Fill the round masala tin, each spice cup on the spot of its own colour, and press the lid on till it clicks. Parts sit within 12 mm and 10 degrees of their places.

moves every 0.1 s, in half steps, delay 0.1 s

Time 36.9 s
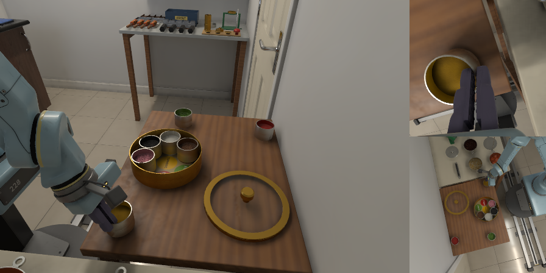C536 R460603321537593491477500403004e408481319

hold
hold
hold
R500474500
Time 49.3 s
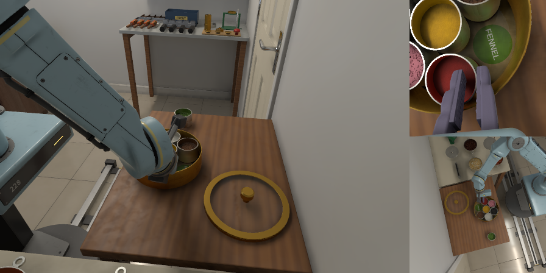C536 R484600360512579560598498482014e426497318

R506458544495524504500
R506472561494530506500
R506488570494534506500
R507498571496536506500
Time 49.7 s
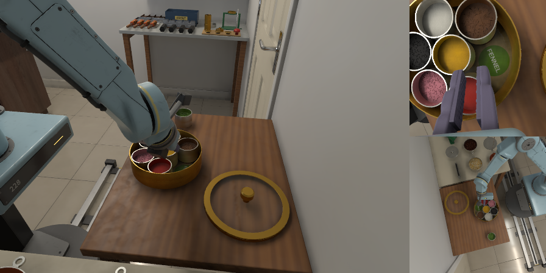C536 R485591369519581555594500467014e424488328

R508502573496536506500
R506504570493534504500
R505504572493534504500
R505504572494536506500
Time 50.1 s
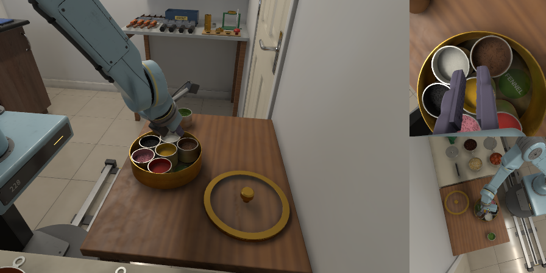C536 R486591385529584545582502443014e426484342

R505504570494536506500
R505504566493532504500
R504502556495528504500
R505504551495526504500e492496596
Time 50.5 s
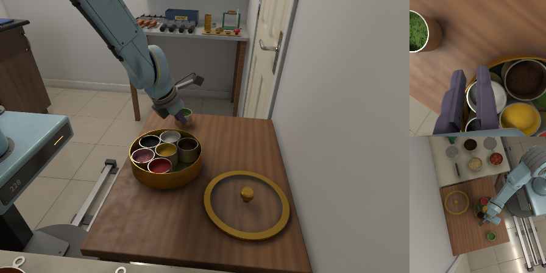C536 R487592400536588532564502423014e427481362

R504504549495524504500e488500597
R504502549497522503500e483502601
R503502547497522503500e477506603
R503502546495522504500e473510602
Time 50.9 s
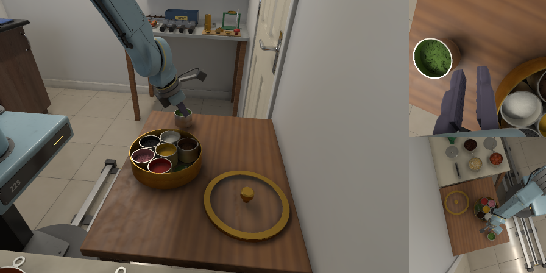C536 R488593411538590523549501413014e424481383

R501502542495520504500
R501500523498512501500
R500500506500504500500
hold
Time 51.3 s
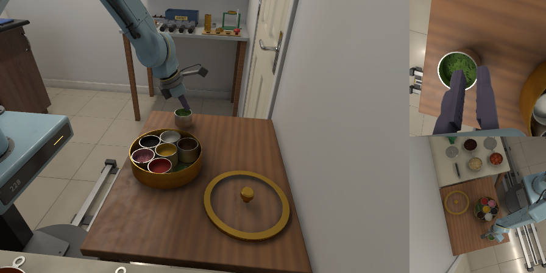C536 R488593419539591515537500407014e419483401

hold
R500500500
hold
R499514498
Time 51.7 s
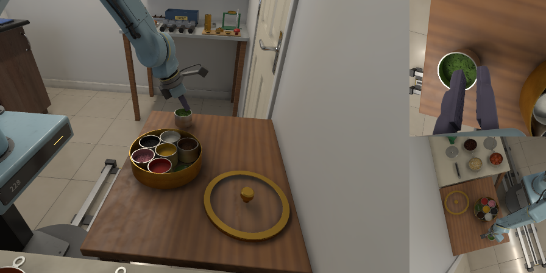C536 R488593419539591515536500407014e419483401

R497534499
R497542499
R497536499
R498526501
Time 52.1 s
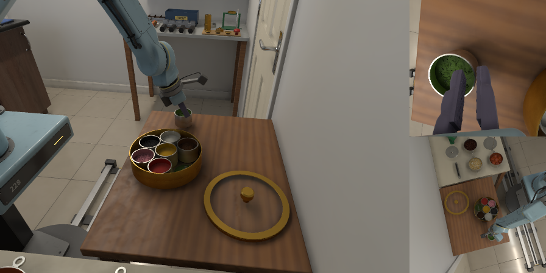C536 R488600419539591515536500407014e424486398

R499514503
R499504504
R499500503
hold
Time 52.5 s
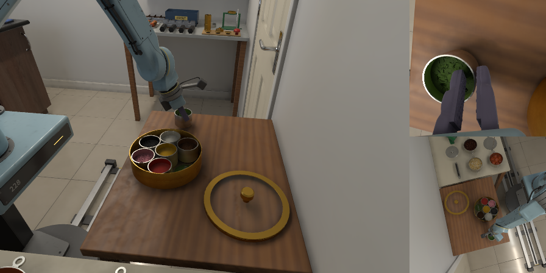C536 R488603419539591515536500407014e427488397

R500500500500500500486
hold
hold
hold
hold
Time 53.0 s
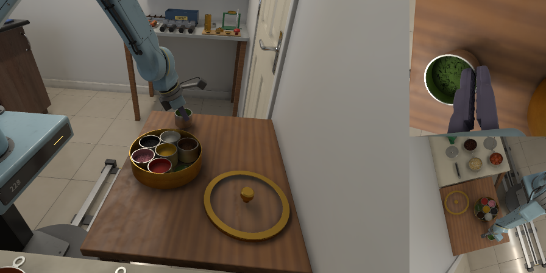C536 R488603419539591515536500407004e427488397

hold
hold
hold
R500474500
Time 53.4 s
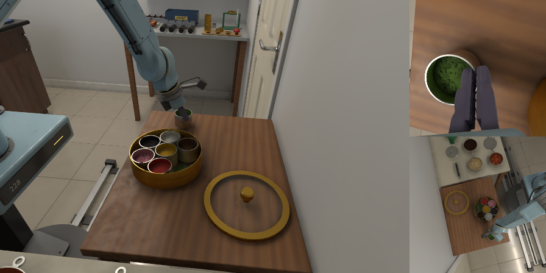C536 R488603419539591515536500407003e427488397

R499448498500502500500
R500426494500510500500e437466538
R501420483500520500500e430468543
R500434456500528500500e443474525
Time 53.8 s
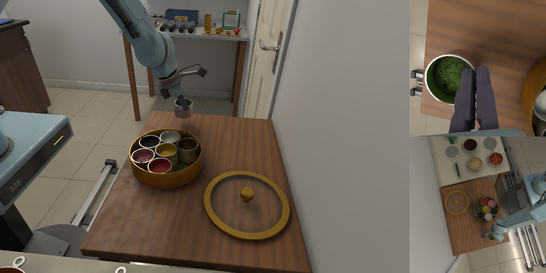C536 R488591418539591513532500405003e419483402

R499456429500530500500e468480500
R501478409500532500500e489486485
R499494403500530500500
R499502403498530501500
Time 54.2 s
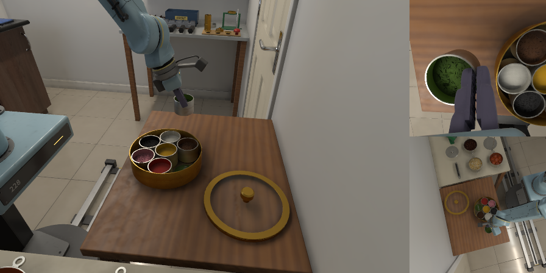C536 R488582402541591504509500400003e410478403

R501502403500530500500
R497504404499530498500
R499504403499530498500
R498508406500530500500
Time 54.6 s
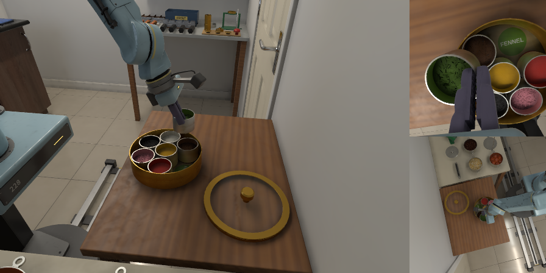C536 R488583380541591494486500401003e413477397

R499514410500530500500
R499516427500526500500
R497514448498522501500
R499508473498514501500
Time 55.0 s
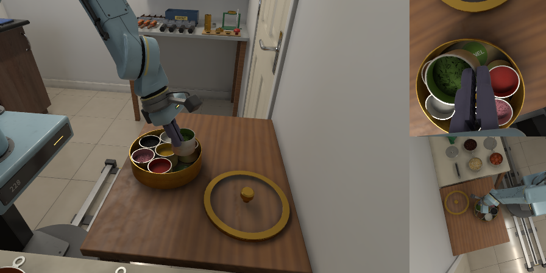C536 R488586363539591486466500406003e418479392

R499504492500504500500
R500500500
hold
R501500502
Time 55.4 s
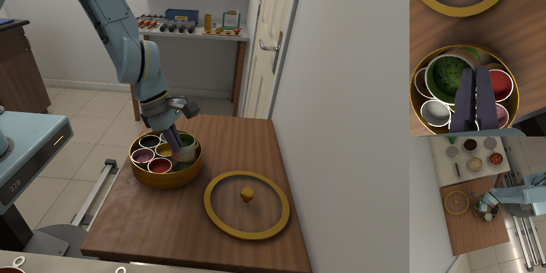C536 R488587361538591484462500407003e420480393

R500504500
R501508502
R501510502
R501510502
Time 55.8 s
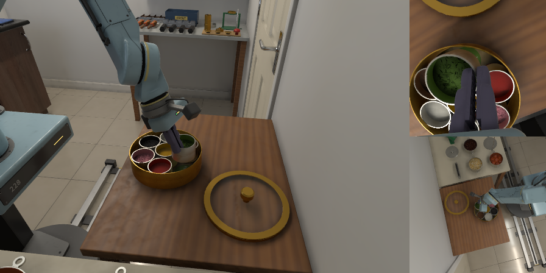C536 R488588361538591484462500407003e420481393

R501508502
R500506500
R502506499
R502508499
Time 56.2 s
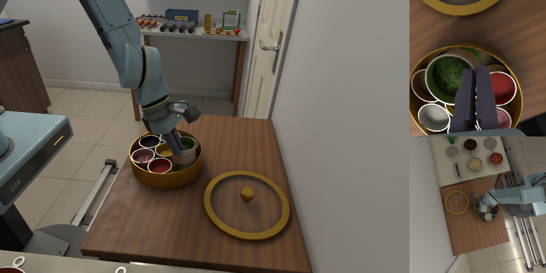C536 R488590361538591484462500407003e422481392

R502510499
R500510500
R500510500
R500510500
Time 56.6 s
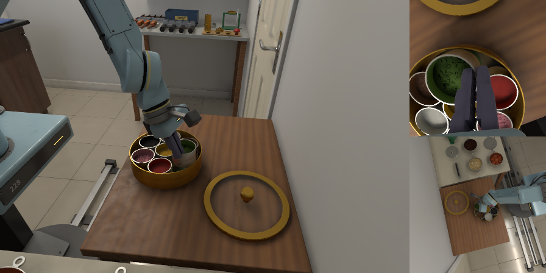C536 R488592361538591484462500407003e423482390

R500512500
R502512499
R500510500
R500510500
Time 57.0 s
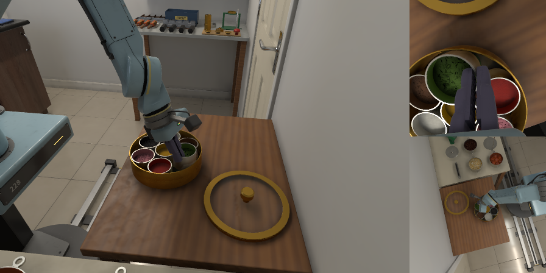C536 R489595361538591484462500407003e425483388

R500510500
R500512500
R500512500
R499510498
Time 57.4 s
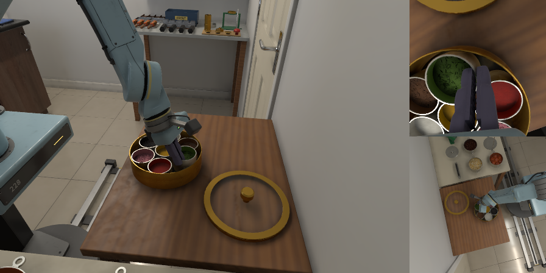C536 R489597361538591484462500407003e427483386

R500510500
R500510500
R500510500
R500510500
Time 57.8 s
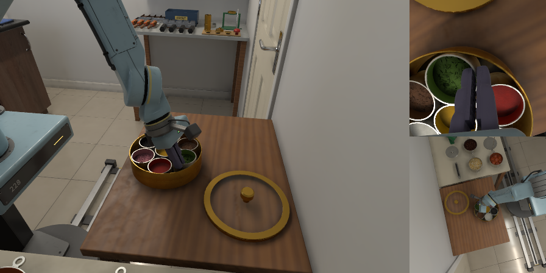C536 R489599361538591484462500407003e428484383

R500512500
R500512500
R500510500
R500508500
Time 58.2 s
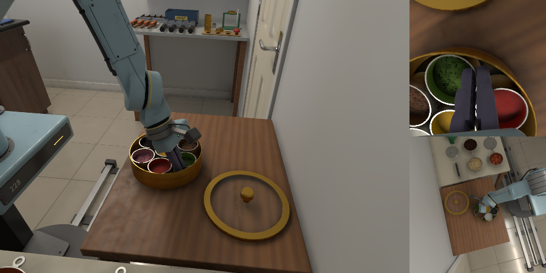C536 R489602361538591484462500407003e430485379

R500500500
hold
hold
hold
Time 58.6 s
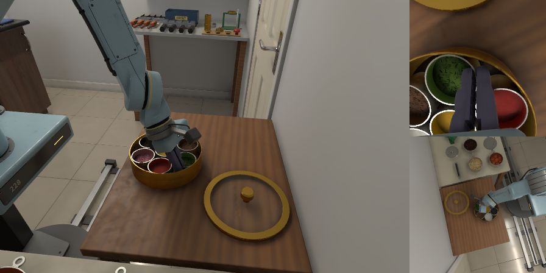C536 R489602361538591484462500407003e430485379

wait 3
R500502500500500500510
R500502500500500500508
hold
hold
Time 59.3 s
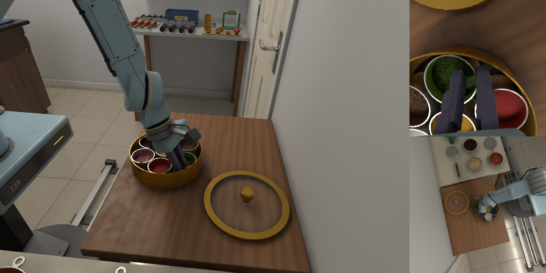C536 R489602361538591484462500407016e430485379

hold
hold
R499476498
R504454494
R528450484500494500500
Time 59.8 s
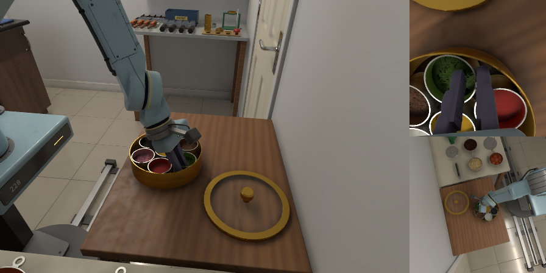C536 R489601360538591484462500407014e429484381

R557460470500486500530
R575480458500482500500
R580498456499482498500
R584510455499482498500
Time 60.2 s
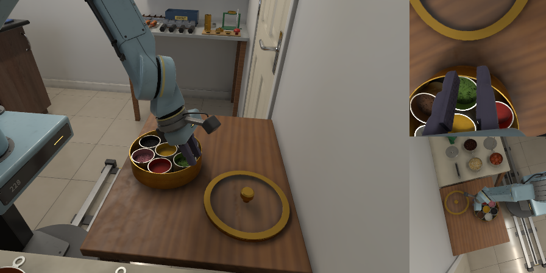C536 R499592355540591488470500405027e430486385

R584510455499482498500
R584510455499480498500
R579510459499482498500
R566508465499484498500
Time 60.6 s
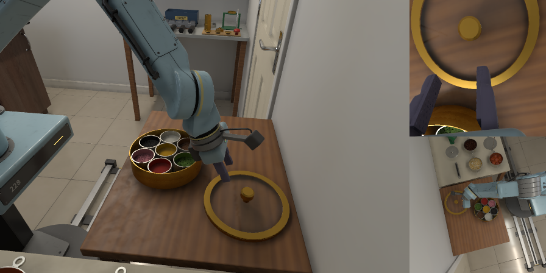C536 R518594345542591493484500401044e441496377

R549506475501486497500
R525502487
R507500496500498500500
R501498502
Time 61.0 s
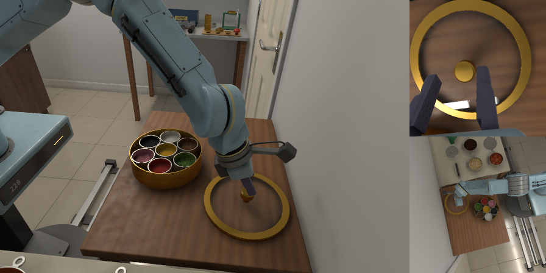C536 R528596339543590497493500400044e446503370

hold
R500504500
R501526502e506510487
R503548501
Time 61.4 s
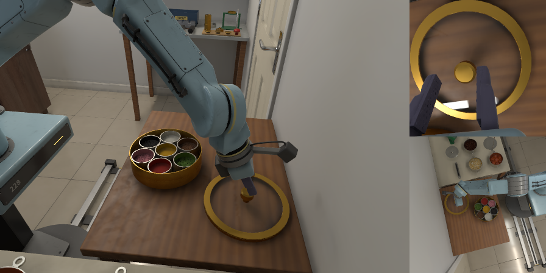C536 R528596339543590497494500400044e447504370

R503554501
R501544504500500500493
R500528506
R501514508
